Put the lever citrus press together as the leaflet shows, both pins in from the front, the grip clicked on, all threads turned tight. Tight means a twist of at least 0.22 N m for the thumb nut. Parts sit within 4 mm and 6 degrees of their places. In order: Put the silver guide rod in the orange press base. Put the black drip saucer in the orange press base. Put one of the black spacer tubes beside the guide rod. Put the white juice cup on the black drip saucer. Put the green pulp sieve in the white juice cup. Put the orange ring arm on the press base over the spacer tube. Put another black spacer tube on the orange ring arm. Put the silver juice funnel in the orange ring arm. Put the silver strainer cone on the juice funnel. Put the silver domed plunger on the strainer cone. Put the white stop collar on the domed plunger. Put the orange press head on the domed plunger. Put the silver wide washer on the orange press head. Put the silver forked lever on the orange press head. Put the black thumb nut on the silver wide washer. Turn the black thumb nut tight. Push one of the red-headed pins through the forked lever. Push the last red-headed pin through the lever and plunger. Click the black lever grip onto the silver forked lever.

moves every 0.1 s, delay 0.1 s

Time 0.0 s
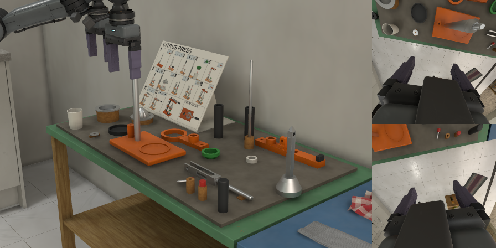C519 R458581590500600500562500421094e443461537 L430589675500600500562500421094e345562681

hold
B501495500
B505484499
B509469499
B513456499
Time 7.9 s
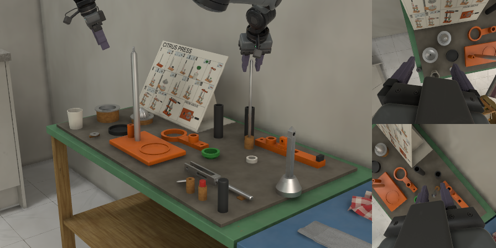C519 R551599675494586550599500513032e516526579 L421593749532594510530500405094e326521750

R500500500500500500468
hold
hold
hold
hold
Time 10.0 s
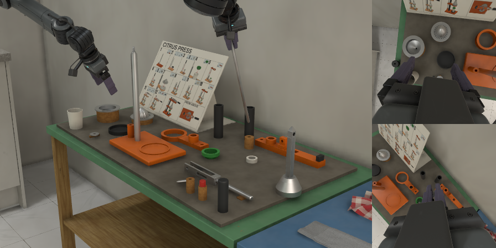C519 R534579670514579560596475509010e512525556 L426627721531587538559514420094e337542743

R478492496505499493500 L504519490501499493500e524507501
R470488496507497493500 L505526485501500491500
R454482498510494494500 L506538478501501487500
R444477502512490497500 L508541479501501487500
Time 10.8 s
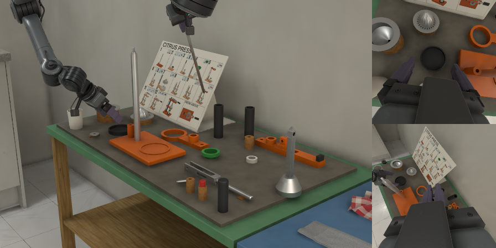C519 R495562673498559581592470525010e506523541 L432652712551576539561500421094e355555735

R445485532495480523500 L503505503
R446494532488481519500e518513570
R446506529482483511500e515506581 L501500501
R448519521480487500500e509498581
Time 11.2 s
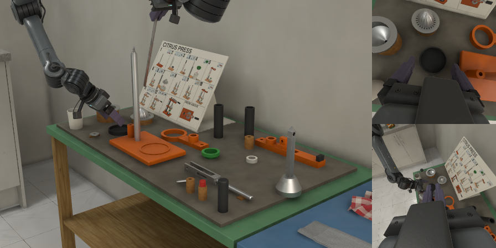C519 R471558686457561567585503553010e512530564 L433654713551577539561500421094e356556735

R451530512482491488500e503492575 L500501500
R461533504486495483500e496493563
R472530500490499485500e495490547
R483524499494500489500e498487531
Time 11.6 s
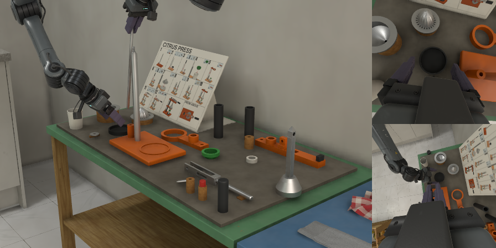C519 R451571691463582543579503561010e514528597 L433654713551577539561500421094e356556734

R493517499497500494500e500491515
R498511499e500497504
R499506499
R500503500
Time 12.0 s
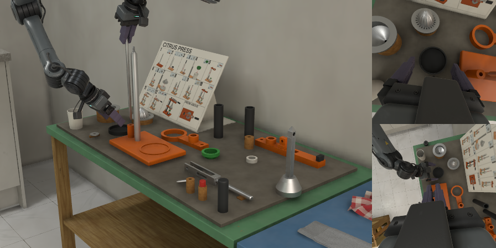C519 R448578691470587540580500561010e513524606 L433654712551577539561500420094e356556734

R500501500
R500501500
hold
hold
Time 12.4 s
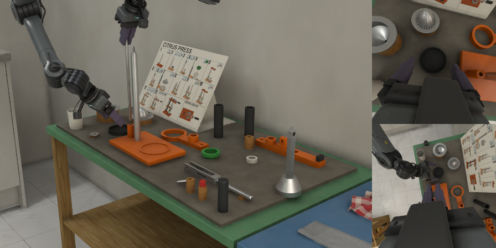C519 R448579691470587540580500561010e513525605 L433654712551577539561500420094e356556735

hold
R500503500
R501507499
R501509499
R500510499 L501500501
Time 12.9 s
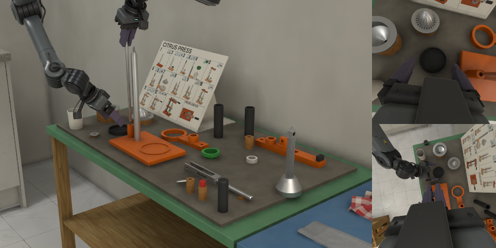C519 R448581691470587540580500561010e513526604 L433654713551577539561500420094e356556735

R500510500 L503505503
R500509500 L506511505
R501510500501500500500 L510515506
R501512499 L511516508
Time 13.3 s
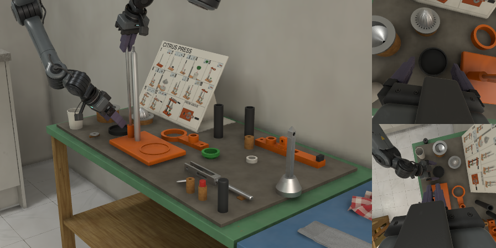C519 R448585691470587540579500561010e512528603 L435657714551577539561500420094e357557734

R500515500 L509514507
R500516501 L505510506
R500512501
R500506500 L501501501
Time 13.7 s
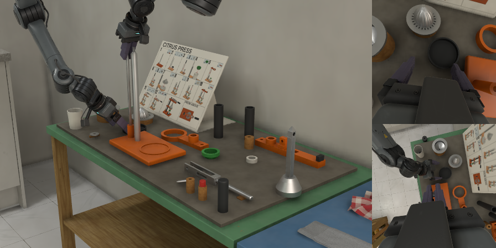C519 R448592690470586540580500561010e511532601 L439663717551576539561500421094e359559731

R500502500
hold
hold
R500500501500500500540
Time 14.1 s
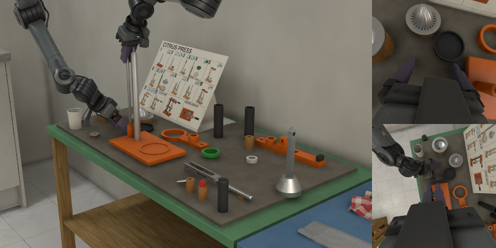C519 R448594690470586540580500561010e510533601 L439663717551577539561500420094e360559731

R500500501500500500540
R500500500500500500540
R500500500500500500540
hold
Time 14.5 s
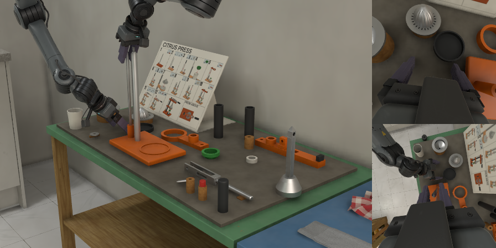C519 R448594691470586540580500561034e510533601 L439663717551577539561500420094e360559731

hold
R501499499 L499499499
R503494497 L496495497
R505487494 L493489494500502500500e497494507
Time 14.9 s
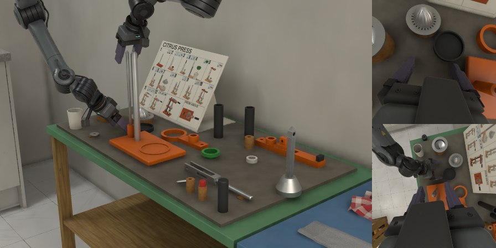C519 R448593690470587540580500561052e510533601 L439663717551577539561500421094e359559731

R508475489 L492481493500509500500
R515466484500501500500e514478486 L495476495500516500500
R528466481501504501500e516476472 L504483501501524500500
R541474481501508501500 L513491505500531500500
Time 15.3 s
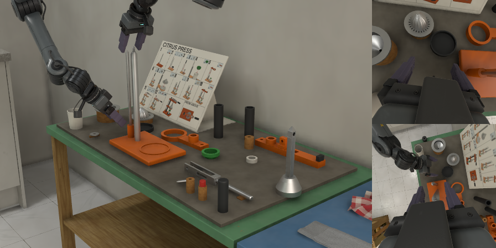C519 R456580684471586542581499558052e516524593 L436654715559577527540501409094e355551740

R550495487502513501500 L516495507499533500500
R554515495503516502500 L514496509500534500500e509474522
R554527498503518502500 L513497509500534500500e515476519
R555530500503518501500 L513496509499533500500e518479515
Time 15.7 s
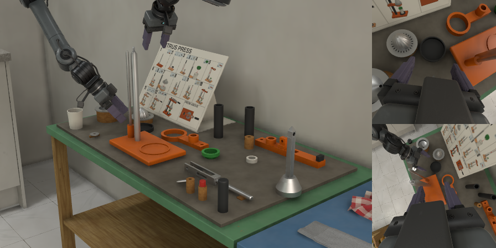C519 R476582680478584549591500541052e517523578 L442652717564576498496501400094e357542748

R554531501504518501500 L513496509499533501500
R554531500504518501500 L512496509500534501500
R554531499504518500500 L512496509500534500500
R555531500504518500500 L511497510500533500500
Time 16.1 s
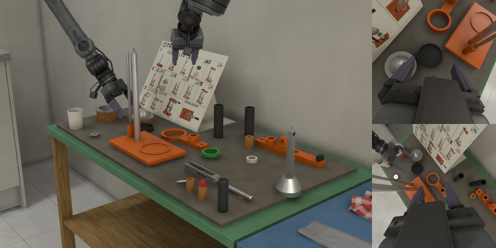C519 R500595680491581558599500515052e514526567 L448650721555577467448501415094e366534753

R554531500504518500500 L511497510500533501500
R554531500504518500500e495510500 L511496511500533501500
R554531500503518499500e496510505 L511496511500533500500
R554530500503518499500 L509498510500533500500
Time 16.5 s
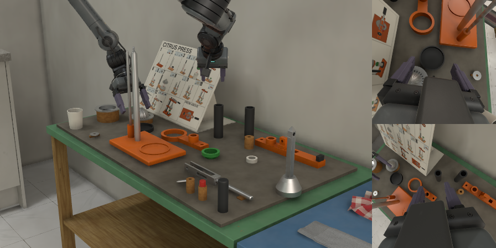C519 R524609679507578562599500488052e511531564 L452649726532577444413500451094e384530752

R553530500504517499500 L509505503500528501500
R549530501503515499500 L508512495500520501500e537521466
R535528506502511499500 L505514490500511500500e520521473
R520525512501506499500 L502511491e508513484
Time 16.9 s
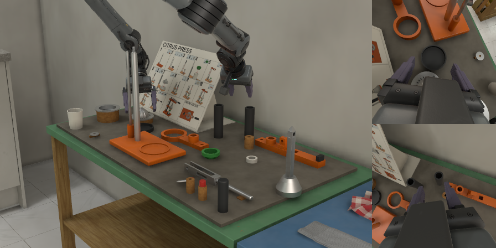C519 R547622679523575562594500465052e509537570 L456651726509576436401500486094e405534741

R508518513501503500500 L499507495
R504510511 L500505497
R502506506 L501503498
R501503503
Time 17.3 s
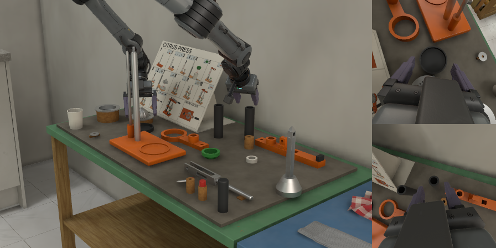C519 R551629684526574562592501461052e507541579 L456654724508577436401500487094e407538736

R500502502 L500500499
hold
hold
R500500500
hold
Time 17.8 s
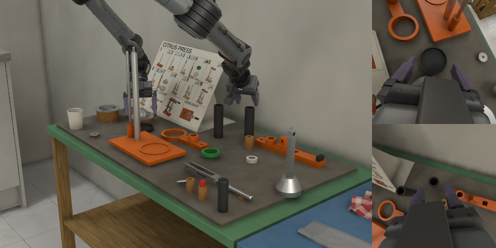C519 R551630685526574562592501461052e506542580 L456654724508577436401500487094e407538736

hold
L501505496
L501511492
L501515487
L501517486
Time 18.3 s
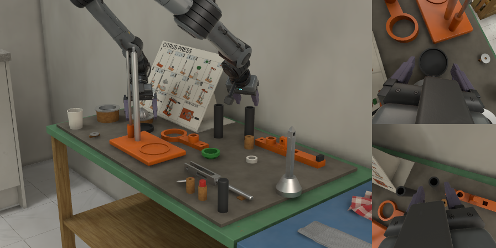C519 R551630685526574562592501461052e506542580 L456658720508577436401500487094e408542732

L501514488
L501510492501500500500
L501505497
hold
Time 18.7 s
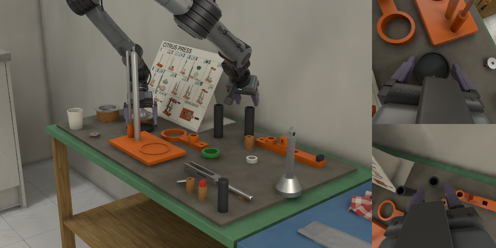C519 R551630685526574562592501461052e506542580 L457663717508577437401500487094e409546726

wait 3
L500500500500500500460
L500500500500500500460
L500500500500500500460
hold
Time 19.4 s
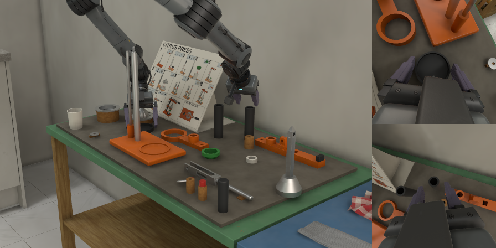C519 R551630685526574562592501461052e506542580 L457663717508577437401500487088e409547726

L500500500500500500490
L500500500500500500490
L500499500500500500490
L500494500
L499486500
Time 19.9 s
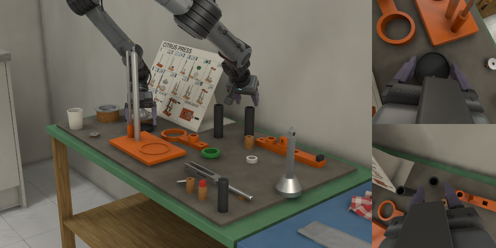C519 R551630685526574562592501461052e506542580 L457663716508577437401500487087e409546726

R500500501 L497472498500499500500
L493461494e477467545
L484457485499498500500e462472543
L476458475499496500500e452477538
